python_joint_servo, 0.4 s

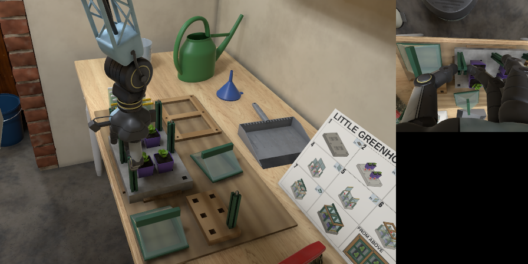R joints 8 27 20 138 -17 16 -65, 476 93 163, 0 8 -100, -2 100 8, 17, tips 0 -21 176, 30 95 176, 0 19 178, -30 94 176. Torso joints 571. Base. Camera 339 -653 787, 33 75 -57, 93 -36 6
arm.servo_j([0.141, 0.475, 0.346, 2.417, -0.303, 0.273, -1.128])
arm.gripper.move(0.017)
arm.move_thumb(0.000, -0.021, 0.176)
arm.move_index(0.030, 0.095, 0.176)
arm.move_middle(0.000, 0.019, 0.178)
arm.move_ring(-0.030, 0.094, 0.176)
torso.move(0.571)
base.move(0.000, 0.000, 0.000)

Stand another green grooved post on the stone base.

arm.servo_j([0.186, 0.433, 0.394, 2.414, -0.276, 0.324, -1.153])
arm.gripper.move(0.024)
arm.move_thumb(0.000, -0.026, 0.176)
arm.move_index(0.030, 0.097, 0.175)
arm.move_middle(0.000, 0.024, 0.178)
arm.move_ring(-0.030, 0.096, 0.175)
